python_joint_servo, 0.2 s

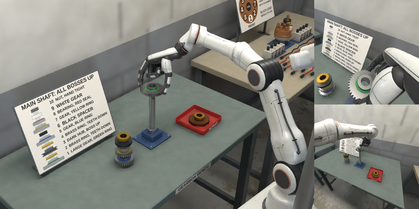R joints 11 30 67 21 76 -57, 760 47 279, -13 40 -91, 94 35 2, 65, tips 23 8 177, 20 124 178, 9 63 89, -14 61 79, -31 59 72. Torso joints 523. Base. Camera -439 1083 1202, 63 -56 -54, -66 -75 1
arm.servo_j([0.194, 0.532, 1.162, 0.369, 1.323, -0.998])
arm.gripper.move(0.065)
arm.move_thumb(0.023, 0.008, 0.177)
arm.move_index(0.020, 0.124, 0.178)
arm.move_middle(0.009, 0.063, 0.089)
arm.move_ring(-0.014, 0.061, 0.079)
arm.move_little(-0.031, 0.059, 0.072)
torso.move(0.523)
base.move(0.000, 0.000, 0.000)

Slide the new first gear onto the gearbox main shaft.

arm.servo_j([0.193, 0.529, 1.183, 0.387, 1.306, -1.006])
arm.gripper.move(0.049)
arm.move_thumb(0.025, 0.041, 0.174)
arm.move_index(0.024, 0.093, 0.176)
arm.move_middle(0.009, 0.064, 0.089)
arm.move_ring(-0.015, 0.061, 0.079)
arm.move_little(-0.031, 0.059, 0.073)
